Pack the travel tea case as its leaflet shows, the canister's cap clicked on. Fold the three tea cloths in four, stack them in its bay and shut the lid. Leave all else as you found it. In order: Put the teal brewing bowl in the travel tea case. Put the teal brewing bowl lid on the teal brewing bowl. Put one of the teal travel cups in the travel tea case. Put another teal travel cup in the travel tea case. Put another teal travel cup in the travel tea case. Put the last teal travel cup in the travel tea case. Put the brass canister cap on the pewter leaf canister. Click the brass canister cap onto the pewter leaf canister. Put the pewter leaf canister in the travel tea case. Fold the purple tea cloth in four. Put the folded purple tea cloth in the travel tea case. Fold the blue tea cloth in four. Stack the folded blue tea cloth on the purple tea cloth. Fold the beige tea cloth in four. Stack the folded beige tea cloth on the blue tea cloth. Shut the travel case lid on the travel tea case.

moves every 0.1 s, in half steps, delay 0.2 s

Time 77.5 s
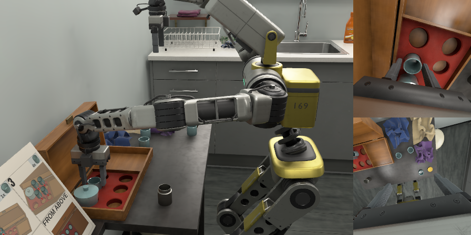C522 R482571599500600500514500599110e544533631 L430659498500600500599500487053e494588469

L520470546500486500500e499474508
L529482565500480500500e498476514
L535490576500476500500e497484519
L537494578502476498500e495486525
L535494580502476498504e495484533
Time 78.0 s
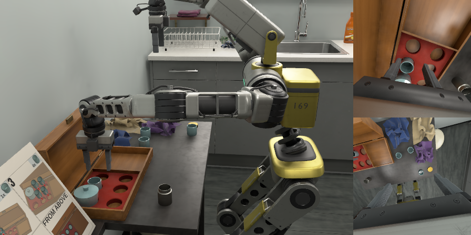C522 R482571599500600500514500599110e544533631 L434650508499600500600501496056e495582470

L535492580500476500500
L537492580500476500500
L535492578500476500500
L535496580500476500500
L535498580500478500500e497492549
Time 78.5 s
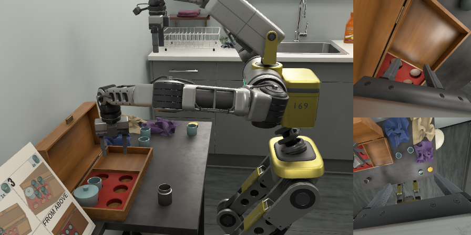C522 R482571599500600500514500599110e544533631 L445648532500600500598500521060e493578481

L533500580502478500503e497492553
L531502580502478500500e500496557
L533506580500478500500
L533504580500480500500
L531502580500480500500
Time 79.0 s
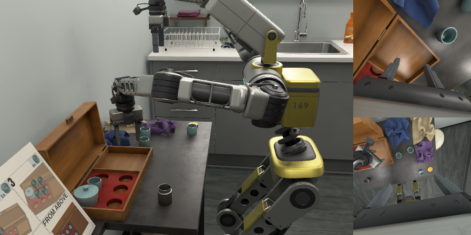C522 R482571599500600500514500599110e544533631 L454648553500600500591500542063e492577496

L531504578500480500500
L530508573500480500500e513506563
L524518555502484500500e511506549
L515524538502490500500e507514535
L507524519
